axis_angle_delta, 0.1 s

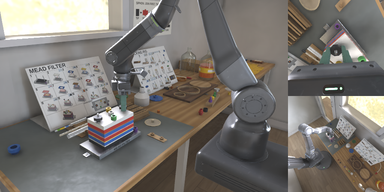R 524 112 139, 0 0 -100, -79 61 0, 31. Base. Camera -87 732 522, 58 -73 -36, -77 -63 3

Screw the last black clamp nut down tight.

position: 0.0 0.0 0.1; rotation: 0.00 0.00 -1.00 26.5; gripper: 1.8
base: 0.0 0.0 0.0
